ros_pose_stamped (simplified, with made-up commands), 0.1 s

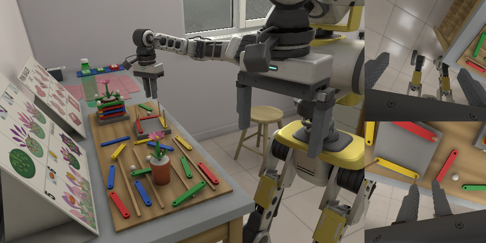R 284 -497 1014, 0 0 -100, 26 -96 0, 21. L 447 140 1152, 0 0 -100, 0 -100 0, 110. Base. Camera 770 339 1355, -54 -72 -43, -78 62 -7
right_pose: {position: {x: 0.2840, y: -0.4973, z: 1.0143}, orientation: {x: -0.991, y: -0.133, z: 0.001, w: 0.002}}
right_gripper: {position: 0.0214}
left_pose: {position: {x: 0.4467, y: 0.1398, z: 1.1523}, orientation: {x: 1.000, y: 0.000, z: 0.000, w: 0.000}}
left_gripper: {position: 0.1100}
base: {forward: 0.0000, left: 0.0000, turn_left: 0.000}

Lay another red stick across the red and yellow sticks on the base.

right_pose: {position: {x: 0.2823, y: -0.5266, z: 0.9897}, orientation: {x: -1.000, y: 0.024, z: 0.001, w: -0.001}}
left_pose: {position: {x: 0.4467, y: 0.1397, z: 1.1524}, orientation: {x: 1.000, y: 0.000, z: 0.000, w: 0.000}}
base: {forward: -0.0001, left: 0.0000, turn_left: 0.000}
